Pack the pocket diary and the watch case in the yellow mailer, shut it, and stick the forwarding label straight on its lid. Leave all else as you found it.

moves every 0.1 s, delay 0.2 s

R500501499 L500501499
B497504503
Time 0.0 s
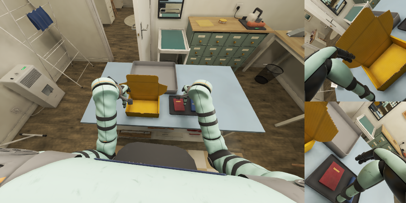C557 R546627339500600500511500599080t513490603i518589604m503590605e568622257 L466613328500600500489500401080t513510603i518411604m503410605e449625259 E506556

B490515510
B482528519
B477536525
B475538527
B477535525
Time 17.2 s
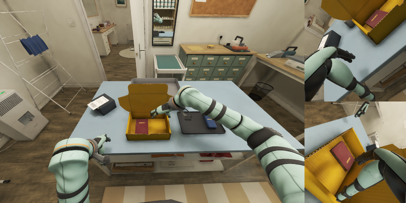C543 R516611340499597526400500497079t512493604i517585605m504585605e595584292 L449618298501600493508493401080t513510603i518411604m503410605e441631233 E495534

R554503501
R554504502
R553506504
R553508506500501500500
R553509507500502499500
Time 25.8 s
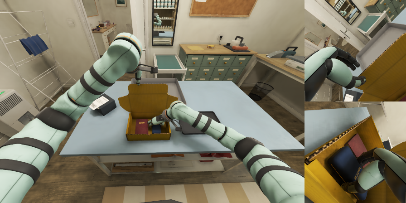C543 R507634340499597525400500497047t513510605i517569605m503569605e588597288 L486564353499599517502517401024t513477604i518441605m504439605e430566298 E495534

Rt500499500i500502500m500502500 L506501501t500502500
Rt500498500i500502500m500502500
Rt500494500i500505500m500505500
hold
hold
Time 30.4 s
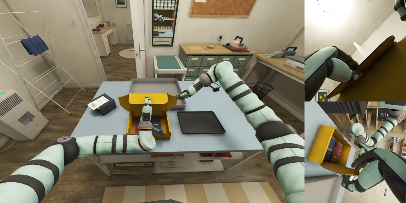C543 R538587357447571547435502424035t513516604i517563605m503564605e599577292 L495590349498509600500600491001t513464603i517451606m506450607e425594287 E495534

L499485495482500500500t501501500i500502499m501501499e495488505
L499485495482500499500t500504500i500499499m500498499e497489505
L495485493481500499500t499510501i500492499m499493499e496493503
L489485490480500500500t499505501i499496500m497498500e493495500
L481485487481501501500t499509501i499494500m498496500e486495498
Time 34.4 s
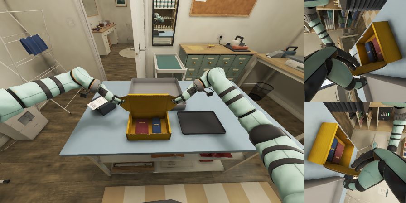C543 R533595357447571546435501424028t513519604i517560605m503561605e597582291 L457595354550571550431498572028t513481604i518441605m504441605e394552284 E495534

R500501498t500503500i500496500m500496500 Lt500497500i500505500m500505500
Rt500503500i500496500m500496500 Lt500497500i500505500m500505500
Rt500503500i500496500m500496500 Lt500497500i500506500m500505500
Rt500503500i500496500m500496500 Lt500496500i500506500m500505500
Rt499503500i500496500m500496500 L500501499t500501500i500506500m500501500
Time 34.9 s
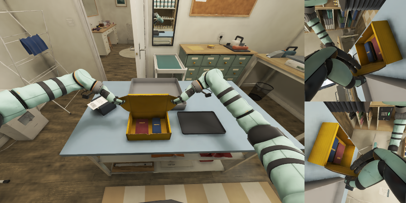C543 R532596357448572545435501424018t513524604i517554605m504555605e596582292 L458596354550571550431498572016t513477604i518449606m504448605e395553284 E495534

R499500498500501500500t499499500i500496500m500496500 L500501498499499500500i500506499
R498500494496504500500i500496500m500501500 L502501493494495500500t500493498i500505498m500504498
R497500489491507499500t500499500i500496500 L504500488490492500500t502480494i499510495m500508497
R495500487488510500500i500495500 L506499487488490500500t503471489i498514492m500510496
R493501487488511501500i500495500 L507500488488489498500t503476490m500511495
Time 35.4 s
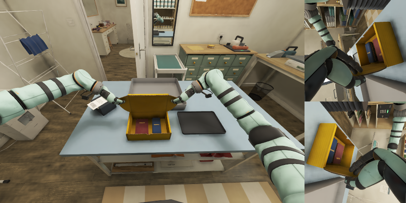C543 R532596355450574544432497427014t513523605i517548605m504552605e596582291 L459596352547574548427502569008t513475604i518458604m504451605e394552284 E495534

R492501488488511502500t500502500i500496500 L509500488489488496500t503476489i498512494m501513494
R491500489489512504500t501514497i500494497m500496499 L510500489489487495500t504474487i498512493m501514493
R491501490491514505500t502521493i499491494m500493497 L510501491491486494500t504473487i497514493m501515493
R491502491493515506500t502517494 L510502492493486494500t505473487i498515492
R490502492495515506500t503518493i500494497m500493497 L510503492496485494500i498516491
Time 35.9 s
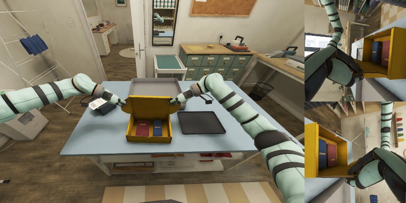C543 R528596349456582537418480446006t512527604i517540604m504552605e600584288 L463596346542581541415520548000t511470603i517462603m502453605e390552281 E495534

R489503492498516506500t504520492i500493497m500492497 L511504493498484494500
R488504492500516506500t505523490i500491496m500491497 L510505493500484494500i498519489m503509495
R488505492502516506500t507525488i499490494m500491496 L511505493503485494500
R489505493504516506500t508526487i500489493 L511505493505485494500i498521487m502506496
R489506493506515506500t508528486i500487493m501490496 L512506493507485494500
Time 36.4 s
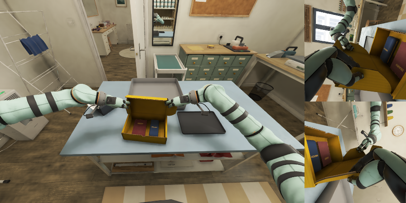C543 R523597345459579546409468474001t509530603i516538602m503549604e604590281 L469597343537579549407532520000t514469603i518459605m503458603e385553276 E495534

R488508492509513506500 L512508491509487494500t502474487m500504498
R489510490511511505500m500492497 L511509489511490495500
R493513488514506504500t508527487i499485491m500495498 L508512487514496497500
R496516487516501503500i499483490m500496498 L506514485516501498500t502472486m500502499
R499518486516497501500 L504515484516505499500
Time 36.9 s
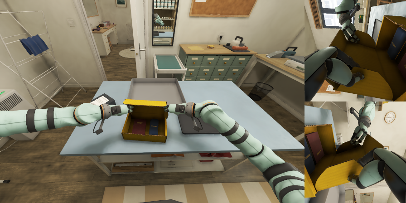C543 R518599341465566567408461491000t511531602i517540604m504544603e605601270 L473600340529566569408538502000t514470603i517459604m504460603e383552274 E495534

R502519487516494499500i499481489m500497498e503509478 L502516485516508501500
R504520489515492498500e506504483 L501516486517509502500
R505521491515492497500e506501486 L500516487516509503500i498522486m500501500
R506522493515492495500i499480487 L496517490515508506500
R507522494515492494500 L494518493515508507500
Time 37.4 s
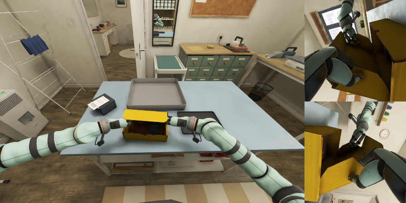C543 R520606334459544580410466473000t510532602i517541604m504545603e607609256 L473608333535544583408534521000t513470603i517459604m504460603e379577263 E495534

R507522495514492493500t509525488i499480489m500497499 L496519494515509507500t503474488m501503498
R507520496513492493500 L496517495513508507500
R505514497508494496500 L498511498508504505500t504475488i498523485m500506497
L500505500503502502500
R501506498500497499500
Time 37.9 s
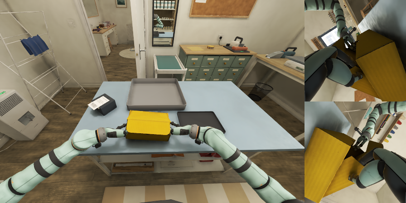C543 R523614332454526585411485456000t510533602i517543605m504544603e606613248 L470615329542527587409515539000t511467602i518459604m504456605e385603246 E495534

hold
R501505499499497499500t511525487i499479488m500498499
R500502500497497498500 L499502501498500499500t506477489m502507496
R499500501496498497500 L498502501496500498500
R498499501495498497500 L497502501495500498500
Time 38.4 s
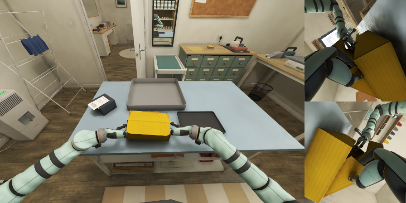C543 R523614332454526585411486456000t510533602i517543604m504544603e606613248 L470616329543526587410514540000t511467602i517459604m503456605e385604245 E495534

R497497501494498497500 L496502501495500498500
R497496500494498497500 L495501500495501498500i498524484
R498497500494498497500t511524488i498478487m500499499 L496501499495501498500
R499498499 L497501499
L498501499499500500500
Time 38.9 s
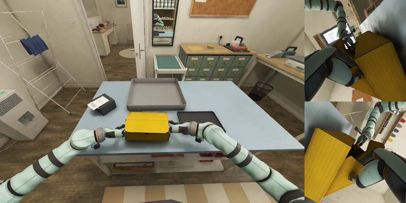C543 R521612332456536582410486458000t511533602i517543604m504545603e609608253 L468616329544532584410522538000t512467602i517459604m505456605e385603244 E495534

hold
hold
R500504497501498500500 L500503498501501500500
R499505495502498500500 L500505497503501500500
R499506494503498499500t511523488i498477486m500498500 L501506496504501500500
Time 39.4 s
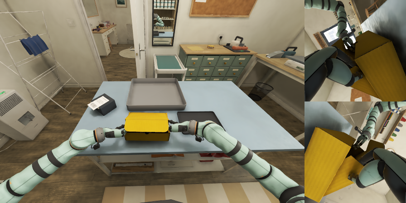C543 R521612333456537582410486458000t511533602i518543604m504545603e610607255 L468616329543532584410523537000t512467602i517459604m505456605e384603244 E495534

R499506495503498499500 L502506496504500500500
Ri498476485
R499503499i498475484 Lt506477489i498525483m499506497
hold
hold
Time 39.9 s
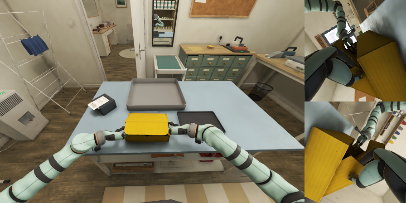C543 R520613331456533584410489457000t512533602i517542604m503545603e609609253 L468618328543527586410522538000t512468603i517459604m505457604e386607241 E495534

Ri498476485 L499502499t505482493i498519489m500504498
L498501497t502494498i499507497m500502499
L499499489t500501500i500499500m501500500
L498498480i500501500
Rt511523489i498473483m500499500 L494497480i500501500m500499500
L488497485499499499500i500502499m500500499
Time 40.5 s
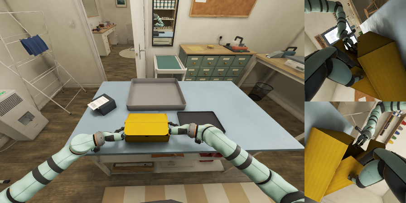C543 R520613331456533583410489457000t512533602i518543604m503545603e609609252 L467618325543528586410522538000t511469603i517457605m504456605e385606239 E495534

Rt510519490i498473482m500497498 L483492493493492496500t500503500i500501498m500498499
Rt508518491i498473484m500495497 L480486500486484493500i500502496m500498498
Rt502521488i498477488m501492495 L484481504482481491500t500509501i499498496m499495497
L487478508482480490500t501505501i498504496m499505495e469412542
R505503501500500499500t501519489 L486477513482478490500t501508501i498502496m499506494e485426537
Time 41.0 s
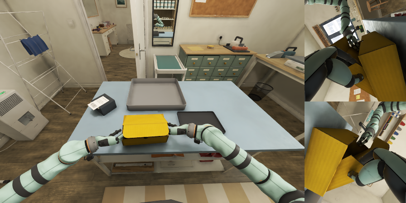C543 R519613330455533583411488456000t516538601i518547606m503548605e608609253 L462614320534536587408530523017t511471603i519443607m505441608e378598234 E495534

Rm500493496 L486478516481477490500t501507501i498504497m498511494e496448527
L486477517481477490500i498508497m497517494e501459521
L486476518481476490500t500498500i498505499m495507498e502466517
L488476517481475489500t501485497i498512500m493508500
R501501498500500500500 L500504496505505501500t501488497m492511501
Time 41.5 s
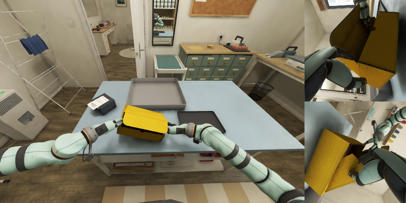C543 R518612331456533583410487458000t515540600i517551606m503547604e608609253 L458603326509562578415545473046t513482604i519428604m510418605e371565254 E495534

L500512491513514504500t501500500i497512501m489515503
Lt500515502i498503500m492513501
Rt501519489i498475488 Lt499518502i499500500m494511501
Li498501500m494514500
L496502502503501499500i499502500m494517500
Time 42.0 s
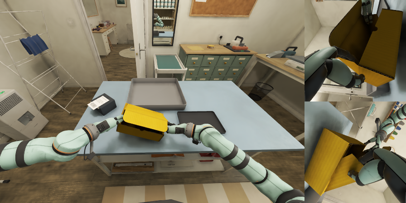C543 R518612331459534584409486461000t516539601i518548606m503545603e607610253 L458603326506565576415543470038t513477604i519431605m509420605e372563256 E495534

L493508502507505501500t500502500i499503500m494519499
L491513501510510503500m494521498
L491516502513513504500m495522497
R503501498 L492518502515514504500i499503500m496523496
L494519502516515505500m497524496
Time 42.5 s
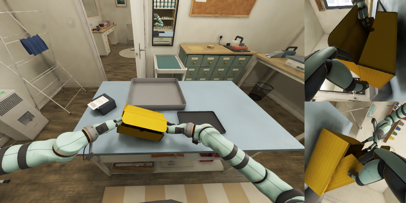C543 R517612331459534584409486461000t516539601i518548606m503546603e607610253 L458606327512558580412543482049t512489604i518431605m506422606e371568252 E495534

L491521503514514506500m498523495
L488522504513511506500i500501500m499521495
L490519503512510505500i500501500m500522494
R504501498501497500500 L493515503511509504500m500524493
R504500498 L493512503509508503500
